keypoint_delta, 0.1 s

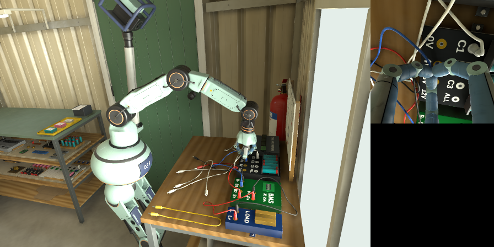R 233 649 1063, -7 99 13, 75 14 -65, 0, tips 0 -6 134, 10 3 130, -6 2 133. Base. Camera 711, -4 39 92, 100 9 0

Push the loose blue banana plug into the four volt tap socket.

R503510500485499493499501498t500510493i490497495m513494491 B500500500
